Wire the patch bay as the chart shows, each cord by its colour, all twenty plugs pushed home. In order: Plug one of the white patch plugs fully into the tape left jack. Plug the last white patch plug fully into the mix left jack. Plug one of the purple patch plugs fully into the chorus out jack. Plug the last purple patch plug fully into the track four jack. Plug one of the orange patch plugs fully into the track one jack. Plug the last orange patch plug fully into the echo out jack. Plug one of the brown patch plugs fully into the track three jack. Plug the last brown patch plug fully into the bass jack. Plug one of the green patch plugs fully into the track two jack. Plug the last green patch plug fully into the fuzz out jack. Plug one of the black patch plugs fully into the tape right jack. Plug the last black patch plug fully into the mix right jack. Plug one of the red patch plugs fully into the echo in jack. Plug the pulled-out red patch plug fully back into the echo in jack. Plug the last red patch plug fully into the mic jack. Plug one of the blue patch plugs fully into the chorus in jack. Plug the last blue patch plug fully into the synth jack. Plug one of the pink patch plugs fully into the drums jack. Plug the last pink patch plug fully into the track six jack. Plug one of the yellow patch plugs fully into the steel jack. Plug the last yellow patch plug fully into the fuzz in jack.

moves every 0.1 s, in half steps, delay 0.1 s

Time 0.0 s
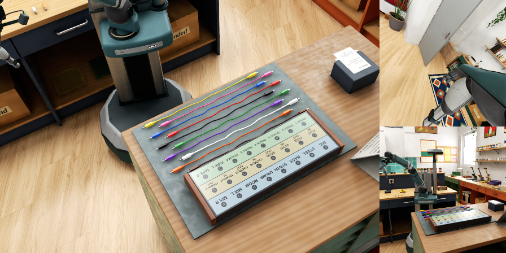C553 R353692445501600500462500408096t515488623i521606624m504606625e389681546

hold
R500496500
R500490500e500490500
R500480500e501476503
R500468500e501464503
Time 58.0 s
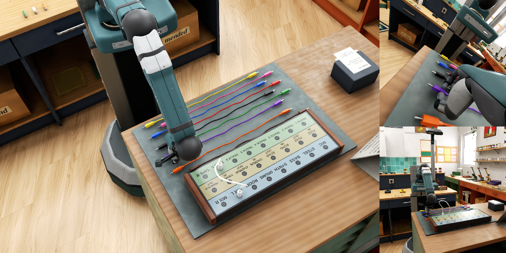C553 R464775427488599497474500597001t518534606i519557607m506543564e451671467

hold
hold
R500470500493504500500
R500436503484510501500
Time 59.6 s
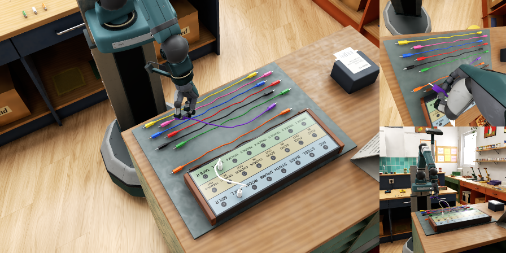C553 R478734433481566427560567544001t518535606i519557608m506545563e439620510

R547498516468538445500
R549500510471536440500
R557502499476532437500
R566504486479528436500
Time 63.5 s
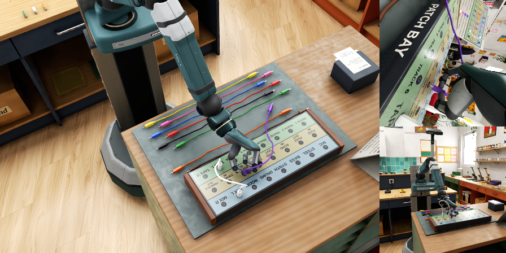C553 R522758397493558419600499491002t517535606i528557609m506545563e464655482

R494508515514504500500
R494508515514504500500
R495508514514504500500t505510495i494488492
R499508509t504510495i494492495
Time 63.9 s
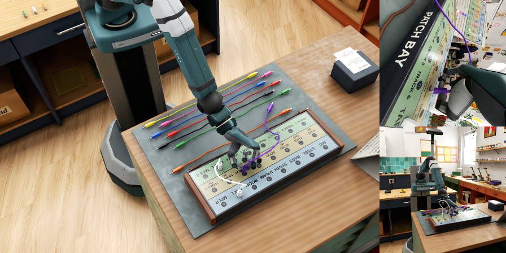C553 R521759400491565425599500487001t515535606i525556608m506545563e463653483

R501510506504500501500
R502510501i500489494
R502510497
R502510497
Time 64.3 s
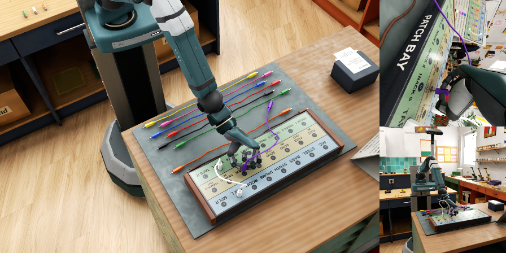C553 R521760400490567426599500487001t515535606i518557608m506545563e463653483

hold
hold
R500500500
R500494500
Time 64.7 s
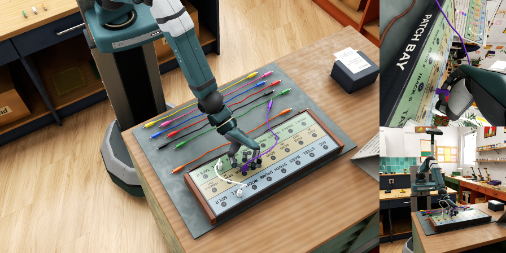C553 R521760400490567426599501487001t516535606i518557608m506545563e463653483

R501488498
R500484500t502508497i502492496
Rt501505498i501495498
R500496500
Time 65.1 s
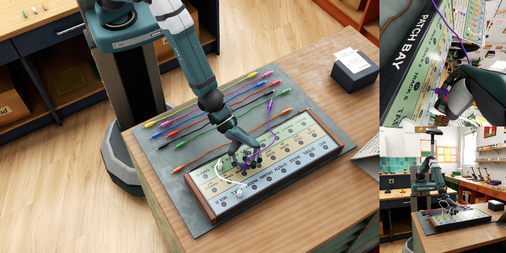C553 R521758400490567426599500487002t517534606i519557608m506545563e463652484

R500500497
hold
hold
hold
R501502498501502498500
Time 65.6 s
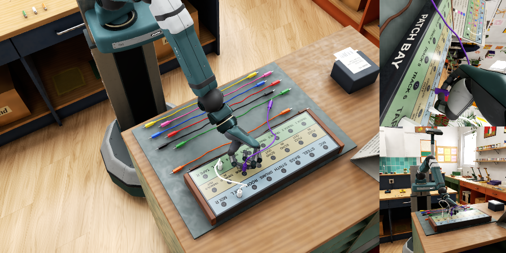C553 R521758400490567426599500487002t517534606i519557608m506545563e463652484

R504506498504502498500
R504510498
R501510498
R500508500
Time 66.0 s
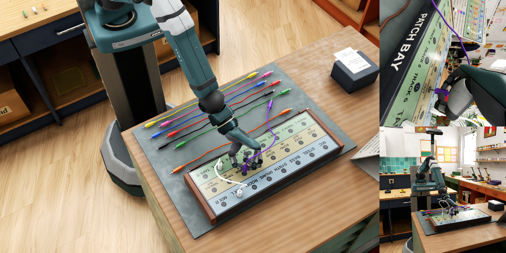C553 R521759399490568427599500486002t517534606i519557608m506545563e463653483

R500506503
hold
hold
Rt500505497
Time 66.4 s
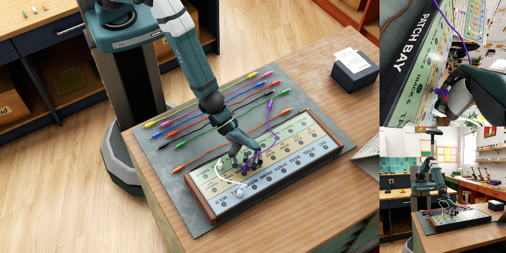C553 R522760400490568427599500486002t517534606i519557608m506545563e463654483

hold
hold
R498502499
R498504499
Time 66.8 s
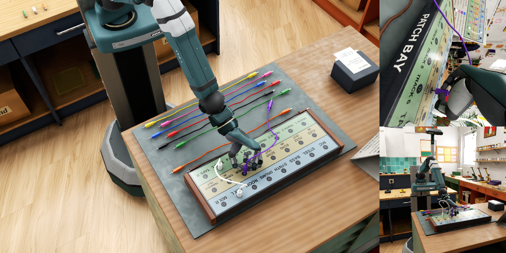C553 R521760399490568427599500486002t517534606i519557608m506545563e463654483

R497506500
R497506500i501494497
R497506500t500507497i501493496
R497506500i502492496
